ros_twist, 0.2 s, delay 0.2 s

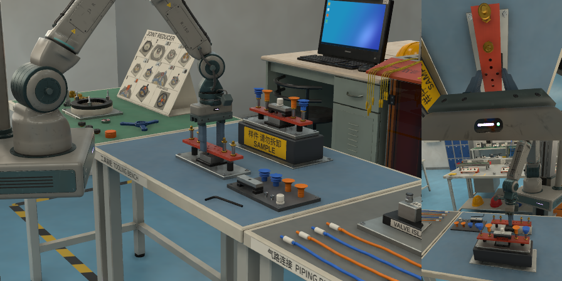R 500 123 59, 0 -1 -100, -87 -49 0, 44. Base. Camera 357 -1750 591, 7 96 -27, 100 -8 0

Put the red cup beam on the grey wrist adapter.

twist: {linear: {x: 0.002, y: 0.000, z: -0.026}, angular: {x: 0.00, y: 0.00, z: 0.00}}
gripper: {position: 0.034}
cmd_vel: {linear: {x: 0.000, y: 0.000}, angular: {z: 0.00}}
